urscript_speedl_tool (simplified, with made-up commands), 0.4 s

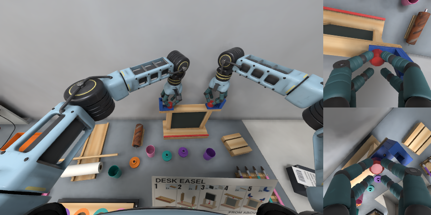R 276 403 417, 5 100 0, 73 -4 -68, 12, tips 19 -14 131, 19 14 131, -19 14 131, -19 -14 131. L 46 406 406, -6 100 8, -98 -4 -19, 12, tips 18 14 131, 19 -14 131, -19 -14 131, -19 14 131. Base. Head 0 48. Camera 692, 0 75 67, 100 0 0

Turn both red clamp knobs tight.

right: speedl(in_tool([-0.002, 0.000, -0.001, 0.00, 0.00, 0.00]), a=5)
right: rq_move(226)
right: set_thumb([0.000, 0.000, 0.000])
right: set_index([0.000, 0.000, 0.000])
right: set_middle([0.000, 0.000, 0.000])
right: set_ring([0.000, 0.000, 0.000])
left: speedl(in_tool([0.001, -0.002, 0.001, 0.02, 0.00, -0.02]), a=5)
left: rq_move(227)
left: set_thumb([0.000, 0.000, 0.000])
left: set_index([0.000, 0.000, 0.000])
left: set_middle([0.000, 0.000, 0.000])
left: set_ring([0.000, 0.000, 0.000])
set_base([0.000, 0.000, 0.000])
set_head([0.00, 0.00])
